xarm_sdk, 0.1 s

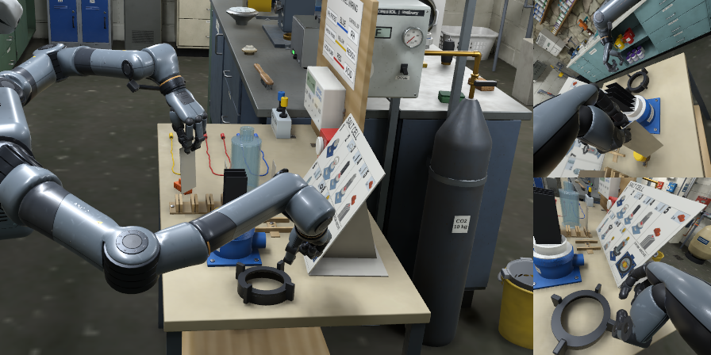R 640 -275 962, -21 30 -93, 82 57 0, 7, tips 17 30 107, 25 62 109, 6 44 75, -13 40 67. L 510 99 1085, 11 2 -99, -39 92 -3, 0, tips 17 -38 123, 24 -51 125, 6 -51 124, -14 -42 56. Camera 24 -1535 1744, 36 84 -39, 93 -37 6
right.set_servo_cartesian([639.7, -275.3, 961.7, -179.7, -21.6, 124.7])
right.set_gripper_position(62)
right.move_thumb(16.8, 29.5, 107.3)
right.move_index(25.4, 62.5, 108.6)
right.move_middle(5.6, 43.6, 74.7)
right.move_ring(-13.1, 40.2, 66.5)
left.set_servo_cartesian([510.5, 99.4, 1084.9, -178.4, 6.3, -156.7])
left.set_gripper_position(0)
left.move_thumb(16.6, -38.5, 123.0)
left.move_index(23.8, -51.2, 124.9)
left.move_middle(5.6, -50.5, 124.5)
left.move_ring(-13.5, -42.5, 56.2)

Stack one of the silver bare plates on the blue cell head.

right.set_servo_cartesian([639.6, -275.3, 961.9, -179.8, -21.6, 124.7])
right.move_thumb(16.8, 29.0, 107.4)
right.move_index(25.4, 62.6, 108.6)
right.move_middle(5.6, 43.6, 74.9)
right.move_ring(-13.3, 40.2, 65.7)
left.set_servo_cartesian([506.4, 62.8, 1095.4, -177.6, 8.0, -169.9])
left.move_thumb(18.9, -56.5, 115.6)
left.move_index(22.9, -41.1, 120.6)
left.move_middle(5.6, -42.0, 120.0)
left.move_ring(-13.3, -42.1, 56.9)
